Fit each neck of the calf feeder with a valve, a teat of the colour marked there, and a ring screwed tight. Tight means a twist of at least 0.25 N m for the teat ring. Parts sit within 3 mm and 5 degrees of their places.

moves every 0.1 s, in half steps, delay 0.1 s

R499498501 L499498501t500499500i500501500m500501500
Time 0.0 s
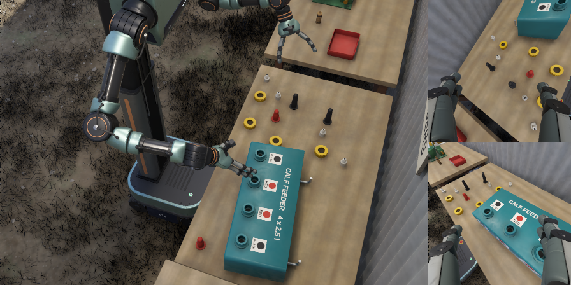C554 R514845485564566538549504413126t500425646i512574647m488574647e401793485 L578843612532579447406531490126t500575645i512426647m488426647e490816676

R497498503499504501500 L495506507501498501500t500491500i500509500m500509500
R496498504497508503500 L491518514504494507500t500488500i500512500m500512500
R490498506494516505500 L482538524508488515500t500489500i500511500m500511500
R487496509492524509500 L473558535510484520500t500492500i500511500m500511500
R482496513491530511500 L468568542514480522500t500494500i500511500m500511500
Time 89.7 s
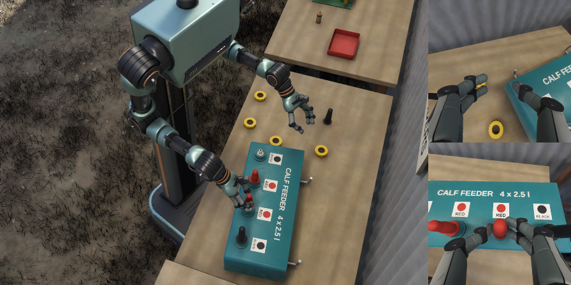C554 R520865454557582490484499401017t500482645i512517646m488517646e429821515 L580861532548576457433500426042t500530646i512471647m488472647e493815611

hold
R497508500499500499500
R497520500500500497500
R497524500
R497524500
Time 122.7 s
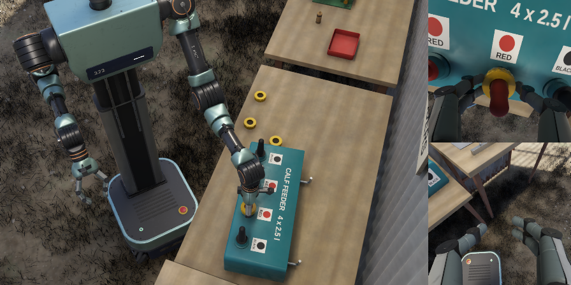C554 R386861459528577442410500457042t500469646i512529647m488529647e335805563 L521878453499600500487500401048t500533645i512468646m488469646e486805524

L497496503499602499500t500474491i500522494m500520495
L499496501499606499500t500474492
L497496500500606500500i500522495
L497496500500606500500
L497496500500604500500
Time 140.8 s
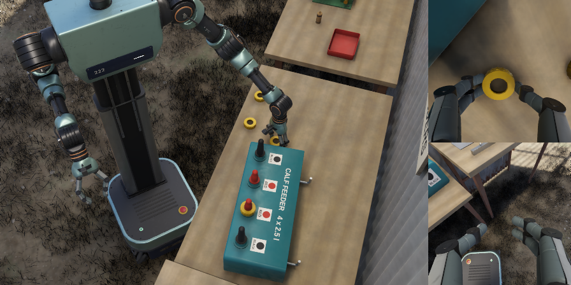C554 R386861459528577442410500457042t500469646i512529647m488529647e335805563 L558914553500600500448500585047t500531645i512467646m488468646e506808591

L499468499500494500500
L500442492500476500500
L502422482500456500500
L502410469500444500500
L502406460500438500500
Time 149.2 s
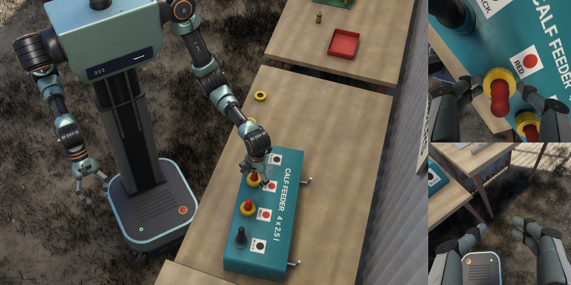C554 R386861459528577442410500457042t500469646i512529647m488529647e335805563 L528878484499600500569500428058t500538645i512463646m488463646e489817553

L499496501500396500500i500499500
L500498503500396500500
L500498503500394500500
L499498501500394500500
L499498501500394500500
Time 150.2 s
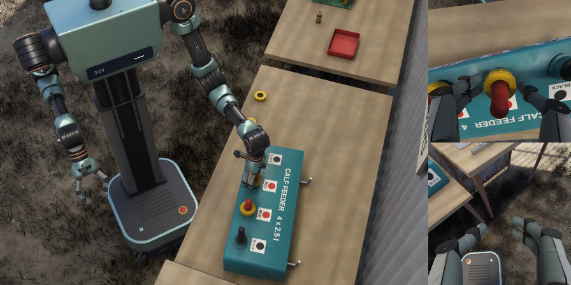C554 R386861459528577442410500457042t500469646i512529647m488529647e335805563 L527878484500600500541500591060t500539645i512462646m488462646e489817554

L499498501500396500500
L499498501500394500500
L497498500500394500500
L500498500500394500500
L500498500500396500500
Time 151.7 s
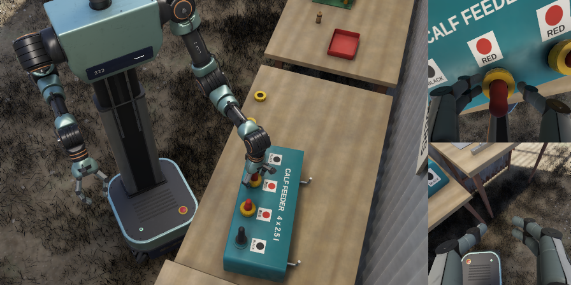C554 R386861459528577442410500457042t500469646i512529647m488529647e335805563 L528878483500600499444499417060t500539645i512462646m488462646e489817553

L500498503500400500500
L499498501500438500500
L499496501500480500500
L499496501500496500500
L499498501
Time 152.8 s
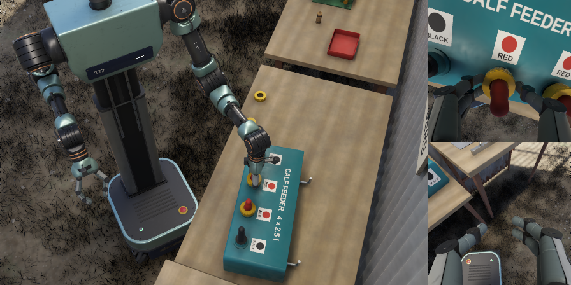C554 R386861459528577442410500457042t500469646i512529647m488529647e335805563 L528878483500600500497500400050t500534646i512467647m488467647e489817553

L499498501500544500500t500479495i500515497m500515497
L499498501500584500500t500473491i500521494m500521494
L499498501499602499500
L499498501499602499500t500474491i500522494m500522494
L500498500500604500500
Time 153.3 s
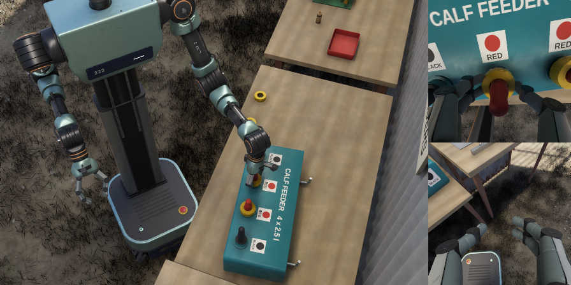C554 R386861459528577442410500457042t500469646i512529647m488529647e335805563 L528878483500600500447500415047t500532645i512468646m488468646e489817553

L500498500500606500500
L499498499499608499500
L499498499497606500500
L499498499499606501500
L499498499500606500500
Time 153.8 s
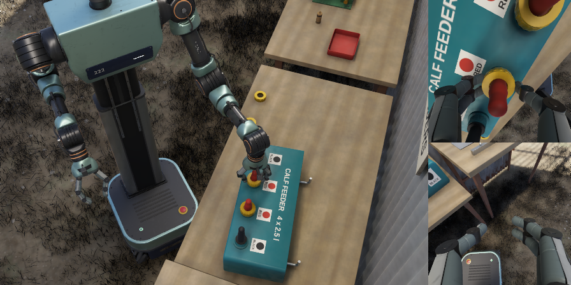C554 R386861459528577442410500457042t500469646i512529647m488529647e335805563 L528878484500600500400500497047t500532645i512468646m488468646e489817553

L497498497499608499500
L497498497499604499500
L496498498499606501500
L496498498499606501500
L496498498500606500500
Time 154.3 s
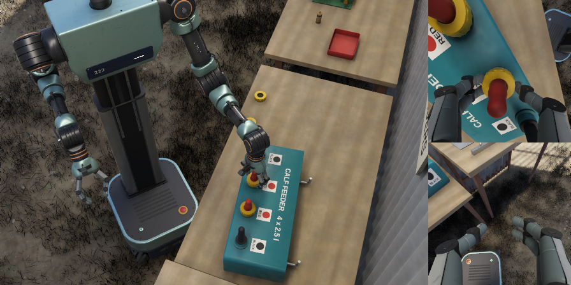C554 R386861459528577442410500457042t500469646i512529647m488529647e335805563 L528878484500600500443500582047t500532645i512468646m488468646e489817553

L496498498500604500500
L494498500500606500500
L494498500499606501500
L494498500499606501500
L494498500500608500500
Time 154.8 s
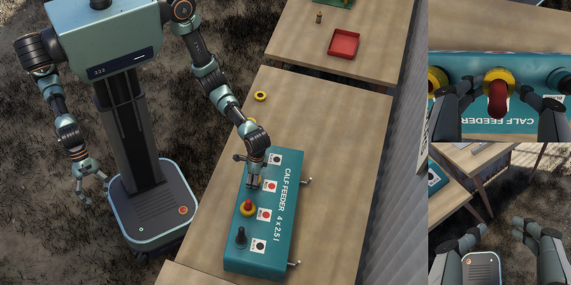C554 R386861459528577442410500457042t500469646i512529647m488529647e335805563 L528878484500600500537500593047t500532645i512468646m488469646e489817553

L494498500500608500500
L494498503500606500500
L494498503500604500500
L494498503500606500500
L494498503500608500500
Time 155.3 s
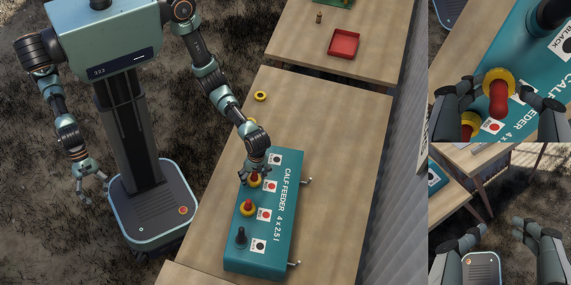C554 R386861459528577442410500457042t500469646i512529647m488529647e335805563 L528879483500600500598500520047t500532645i512468646m488469646e489817553

L496498504500608500500t500480494i500517496m500516496
L497498503500606500500t500493499i500506499m500505499
L497498503500596500500t500501500i500499500m500499500
L497498503500560500500t500502500i500498500m500498500
Lt500502500i500497500m500497500
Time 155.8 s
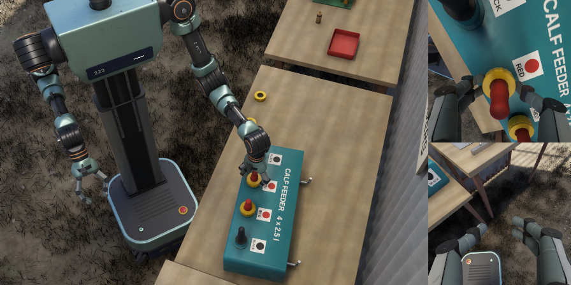C554 R386861459528577442410500457042t500469646i512529647m488529647e335805563 L528879483500600499571500430050t500534645i512467647m488468646e489817553

L499498501500504500500t500503500i500496500m500496500
L499498501500494500500t500504500m500496500
L499498501500456500500
L497498503500416500500m500498500
L498498504500398500500i500499500
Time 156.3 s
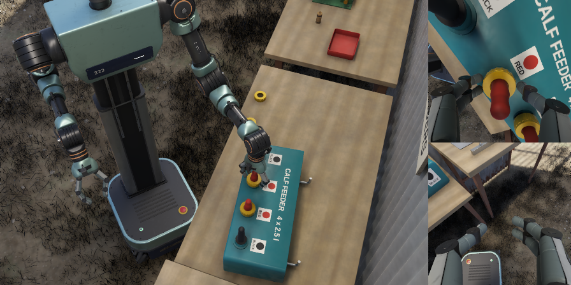C554 R386861459528577442410500457042t500469646i512529647m488529647e335805563 L528879483500600500574500433059t500539645i512463646m488463646e489817553

L498498504500396500500
L499498501500394500500
L499498501500396500500
L499498501500394500500
L497498503500394500500
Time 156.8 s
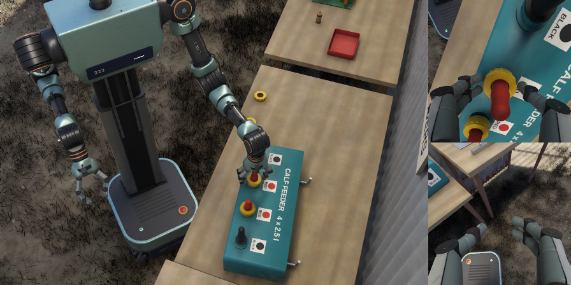C554 R386861459528577442410500457042t500469646i512529647m488529647e335805563 L528879484500600500597500523060t500539645i512462646m488463646e489817553

L496498501499394501500
L497498500499394501500
L499498501500394500500
L499498501501396501500
L499498501500394500500
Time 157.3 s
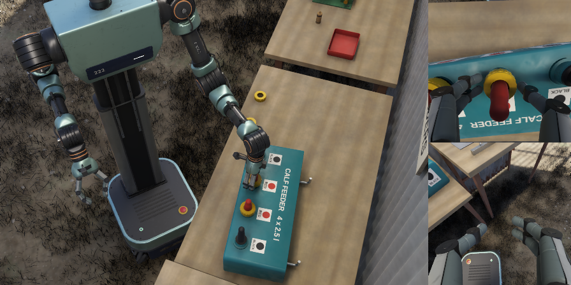C554 R386861459528577442410500457042t500469646i512529647m488529647e335805563 L527879484500600500534500594060t500539645i512462646m488463646e489817553

L499496501500394500500
L499498501500396500500
L500498500500396500500
L500498500500396500500
L499498501500394500500
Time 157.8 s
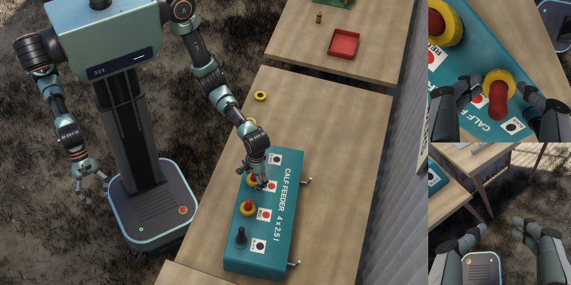C554 R386861459528577442410500457042t500469646i512529647m488529647e335805563 L527879483500600500440500580060t500539645i512462646m488463646e489817553

L499498501500396500500
L499498501500394500500
L500498500500394500500
L500498500500394500500
L499498501500394500500
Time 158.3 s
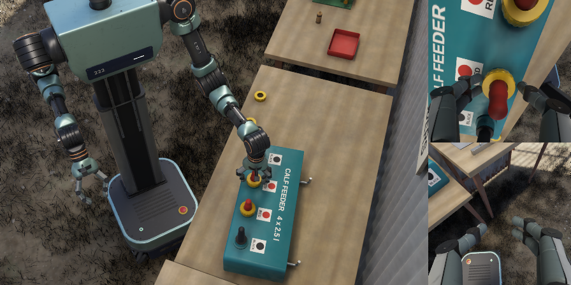C554 R386861459528577442410500457042t500469646i512529647m488529647e335805563 L528879483500600500400500493060t500539645i512462646m488463646e489817553

L500498503500396500500
L500498503500394500500
L500498503500394500500
L500498503500396500500
L499498501500402500500
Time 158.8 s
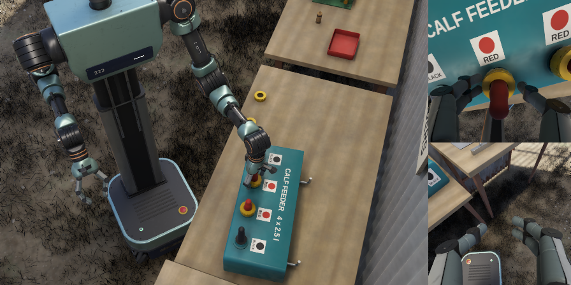C554 R386861459528577442410500457042t500469646i512529647m488529647e335805563 L528879483500600500451500413060t500539645i512462646m488463646e489817553

L499498501500440500500
hold
hold
L499496501500500500500
hold
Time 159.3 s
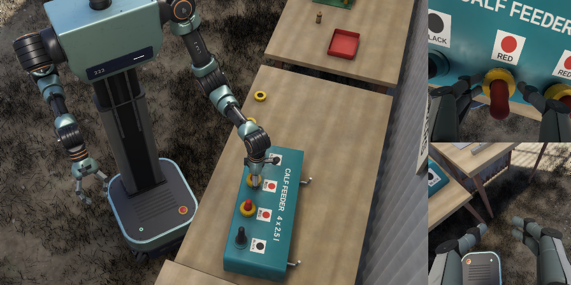C554 R386861459528577442410500457042t500469646i512529647m488529647e335805563 L528879483500600500496500400060t500539645i512462646m488463646e489817553

Lt500496500i500504500m500504500
Lt500488500i500512500m500511500
Lt500494500i500505500m500505500
Lt500486497i500510498m500511498
L497498500500508500500t500478493i500517496m500518496
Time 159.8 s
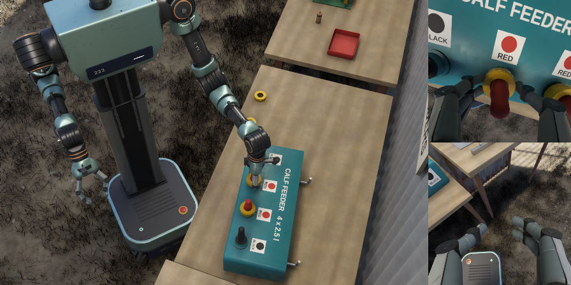C554 R386861459528577442410500457042t500469646i512529647m488529647e335805563 L528878483500600500496500400050t500534646i512467647m488467647e489817553

L497498500500544500500t500475492i500519495m500520495
L497496500499582499500t500474491i500521494m500522494
L496496501499600499500
L497496500500606500500
L497496500500608500500t500475492i500521495
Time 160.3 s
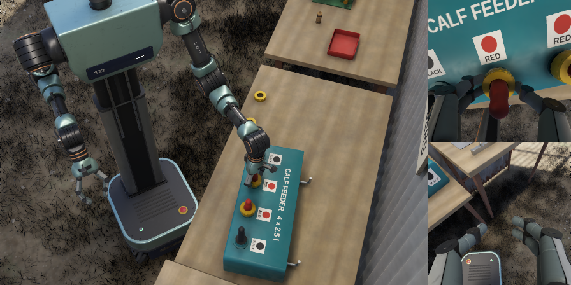C554 R386861459528577442410500457042t500469646i512529647m488529647e335805563 L528879483500600500440500420047t500531645i512468646m488468646e489817553

L497496500497606500500
L497496500497604500500
L497496500500604500500
L497496500500606500500
L496496498499606501500
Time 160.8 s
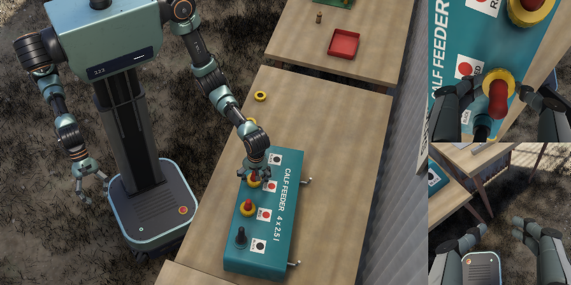C554 R386861459528577442410500457042t500469646i512529647m488529647e335805563 L528879484500600500400500507047t500531645i512468646m488468646e489817553

L496496498499606501500
L496496498500606500500
L496496498499604499500
L494496500499604501500
L496496501499606501500
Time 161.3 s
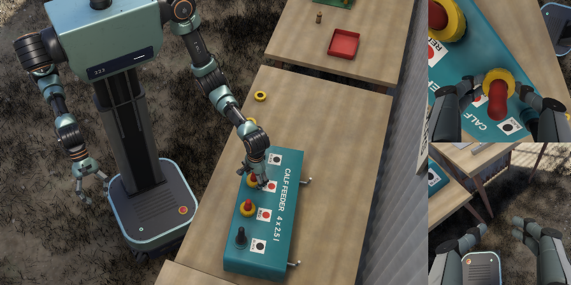C554 R386861459528577442410500457042t500469646i512529647m488529647e335805563 L528879484500600500451500587047t500532645i512469646m488468646e489817553

L497496500500608500500
L496496501500608500500
L496496501500606500500
L496496501500606500500
L496496501500606500500
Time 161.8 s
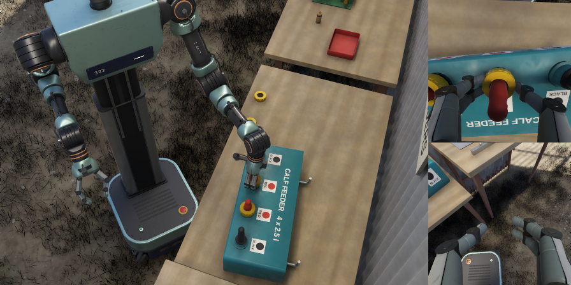C554 R386861459528577442410500457042t500469646i512529647m488529647e335805563 L528879484500600500547500588047t500532645i512469646m488468646e489817553

L496496501500606500500
L496496501500606500500
L496496501500606500500
L497496503500606500500
L497496503500606500500
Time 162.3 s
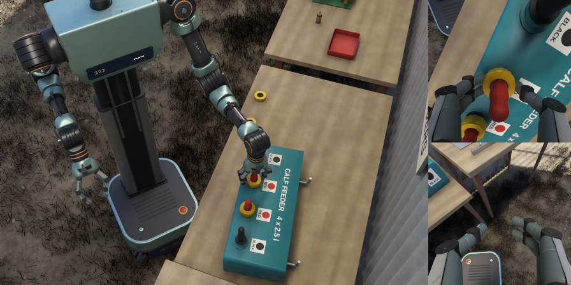C554 R386861459528577442410500457042t500469646i512529647m488529647e335805563 L528879483500600500600500509047t500532645i512469646m488468646e489817553

L497496503500600500500
L497496503500562500500
hold
hold
hold
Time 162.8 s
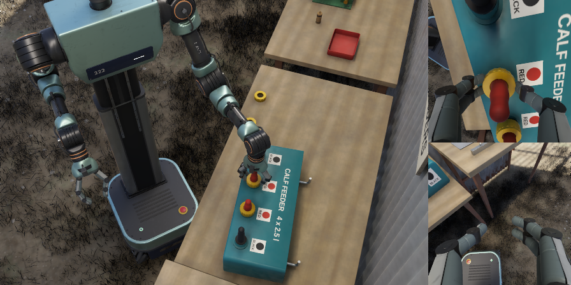C554 R386861459528577442410500457042t500469646i512529647m488529647e335805563 L528879483500600500589500455047t500532645i512469646m488468646e489817553

L497496503500506500500t500486497i500510498m500511498
Lt500501500i500501500m500501500
Lt500501500i500499500m500499500
Lt500502500i500497500m500497500
Lt500502500i500496500m500496500
L497496500t500507500i500492500m500492500
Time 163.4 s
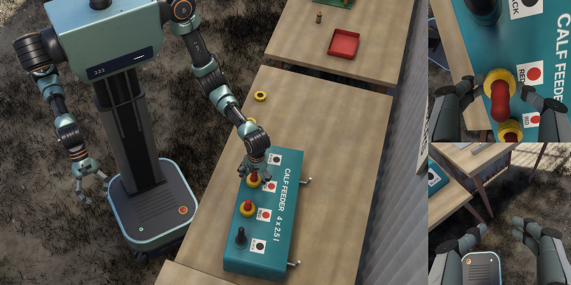C554 R386861459528577442410500457042t500469646i512529647m488529647e335805563 L528879484500600500588500453052t500535645i512468646m488466646e489817553

L499480501t500507500i500493500m500494500
L500464503t500505500
L500456503i500497500
L499458501m500499500
L499474501
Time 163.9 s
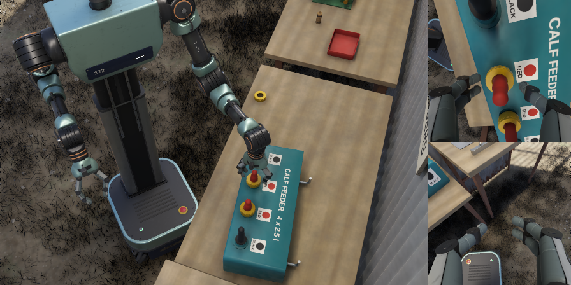C554 R386861459528577442410500457042t500469646i512529647m488529647e335805563 L528873484500600500588500453066t500542645i512460646m488460646e490817554

hold
hold
hold
hold
L500482503500488500500t500505500i500495500m500495500
L501466504500470500500
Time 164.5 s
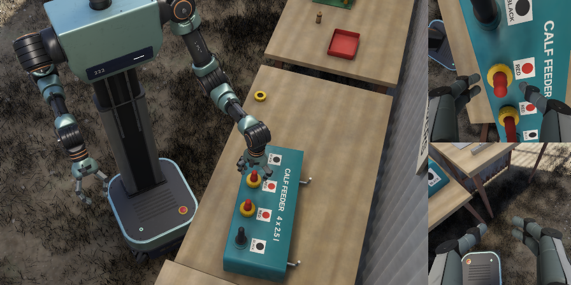C554 R386861459528577442410500457042t500469646i512529647m488529647e335805563 L528870484500600500588500453066t500542645i512459647m488459646e490817553

L504450510500450500500
L506440516500432500500m500498500
L513440526500420500500
L521448538500416500500
L530460551500412500500
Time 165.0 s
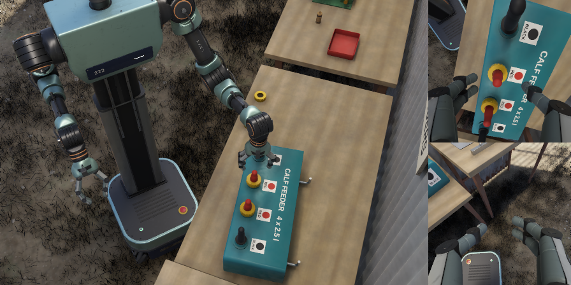C554 R386861459528577442410500457042t500469646i512529647m488529647e335805563 L530857487500600500600500502076t500547645i512455647m488455647e495816556

L535476560500412500500
L537490566499414501500
L540500572499412501500
L541510573501412501500
L541518570501412501500
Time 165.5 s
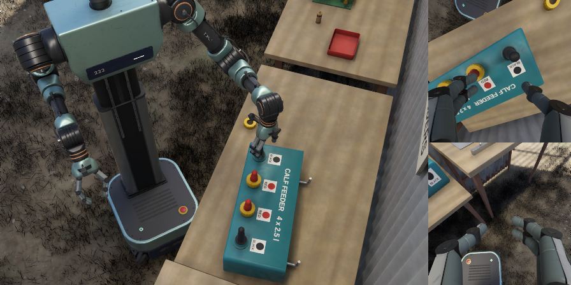C554 R386861459528577442410500457042t500469646i512529647m488529647e335805563 L540852503500600499566500575076t500547645i512454647m488455647e509809575

L541530570500412500500
L541538570500412500500
L541546570500412500500
L540554569500412500500
L539558567500412500500
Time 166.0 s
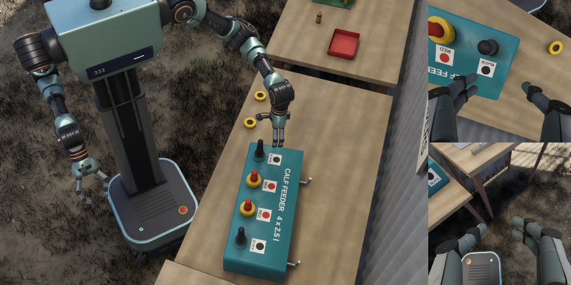C554 R386861459528577442410500457042t500469646i512529647m488529647e335805563 L551861522500600500490500600076t500547645i512454647m488454647e518797594

L536556562499414499500
L532554557499418499500
L530550551500428500500
L522536539500446500500
L513524526501462499500
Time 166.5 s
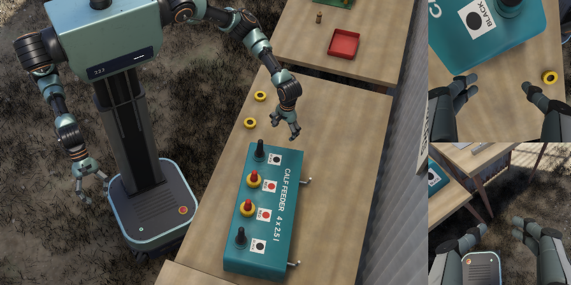C554 R386861459528577442410500457042t500469646i512529647m488529647e335805563 L561877539500600499423500564076t500547645i512454647m488454647e519792601

L505510512501482499500
hold
hold
L497496500
B499500501
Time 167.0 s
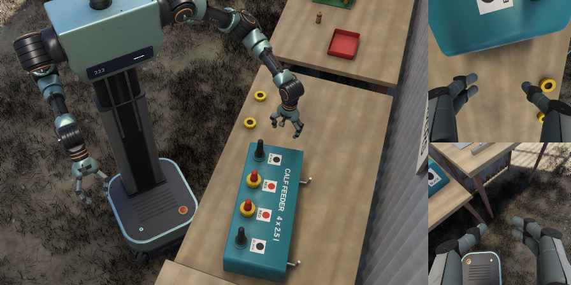C554 R386861459528577442410500457042t500469646i512529647m488529647e335805563 L563880542500600500413500549076t500547645i512454647m488454647e518793601

B496500509
B489500525
B481499542
B474499555
B471499562
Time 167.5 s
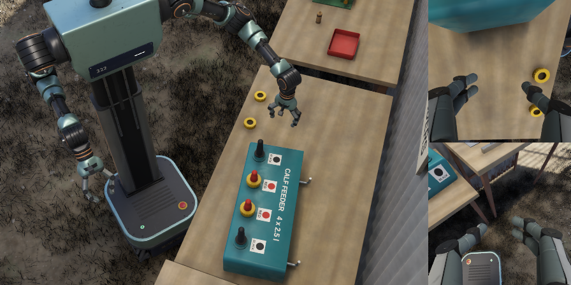C554 R393862462533577445414500449042t500469646i512529647m488529647e332805562 L562880561500600500409500541076t500547645i512454647m488454647e513793613

B470499565
B471498563
B475498556
B481499543
B488500528
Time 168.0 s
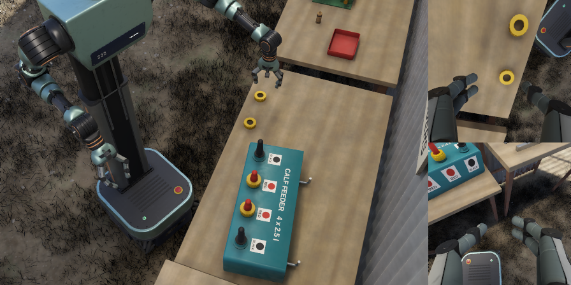C554 R406861476545576453428500431042t500469646i512529647m488529647e325805559 L548880611500600499402500520076t500547645i512454647m488455647e489793650

hold
hold
hold
hold
hold
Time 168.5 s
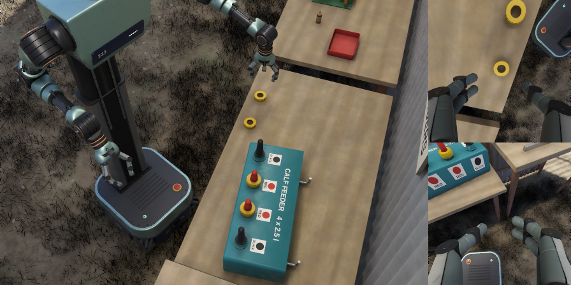C554 R408861477546577455430500429042t500469646i512529647m488529647e324805558 L546880617500600500401500517076t500547645i512454647m488454647e484793657

hold
hold
hold
hold
L499500499
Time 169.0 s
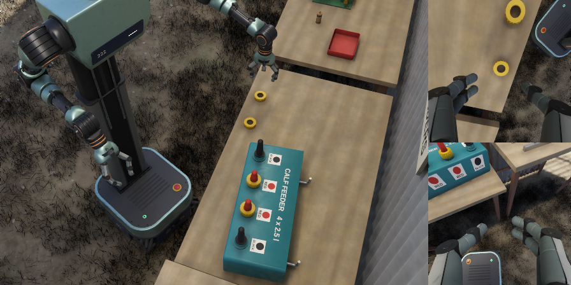C554 R408861478546576455430500429042t500469646i512529647m488529647e324805558 L546880617500600500401500517076t500547645i512454647m488454647e484793657

L497512500
L497530500
L499552501
L497570505500498500500
L496576504
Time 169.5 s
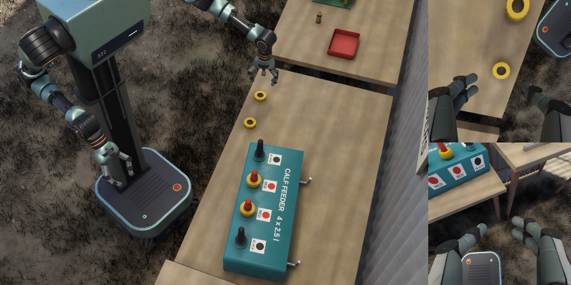C554 R408861478546577455430500429042t500469646i512529647m488529647e324805558 L546889618500600500401500516076t500547645i512454647m488454647e482798653

L496574501
L497556500501500499500
L497534500
L497516500
hold
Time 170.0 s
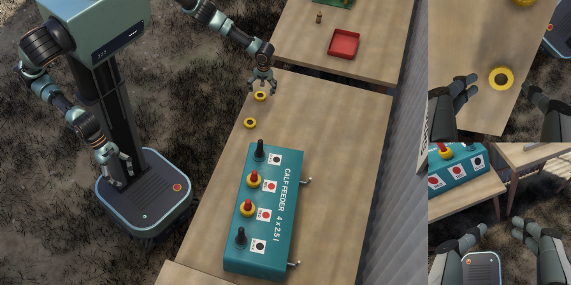C554 R408861478546577455430500429042t500469646i512529647m488529647e324805558 L546905618500600500401500516076t500547645i512454647m488454647e481806641

hold
L499496501
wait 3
L500498500
hold
hold
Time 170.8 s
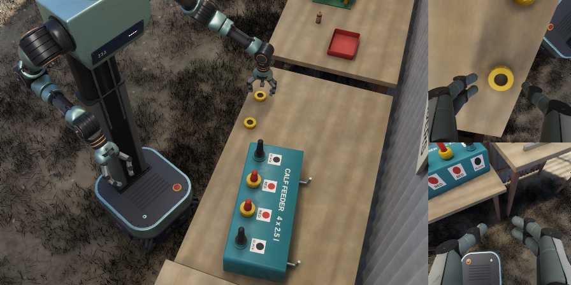C554 R408861478546577455430500429042t500469646i512529647m488529647e324805558 L546905618500600500401500516076t500547645i512454647m488454647e481806640

hold
L494508503t500497500i500502500m500502500
L491520505t500491500i500507500m500507500
L494528505t500498500i500501500m500501500
L496532504t500491500i500508500m500508500
L497526500t500497500i500503500m500503500
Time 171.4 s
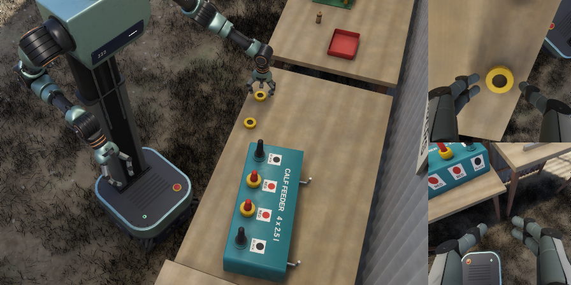C554 R408861478546577455430500429042t500469646i512529647m488529647e324805558 L545909619500600500401500516067t500542645i512458647m488458647e481808638

L497518500t500489500i500511500m500511500
L499508499t500489500i500512500m500512500
Lt500495500i500504500m500504500
Lt500490497i500507498m500507498
Lt500479493i500514496m500515496
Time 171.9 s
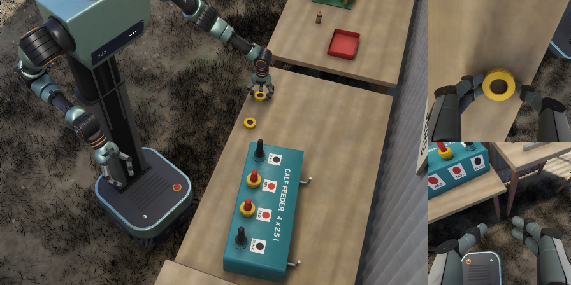C554 R408861478546577455430500429042t500469646i512529647m488529647e324805558 L545914619500600500401500516050t500534646i512467647m488467647e482809633

Lt500474491i500519495m500520495
hold
Lt500474492i500521495m500522495
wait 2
L500486500
L499472499500496500500
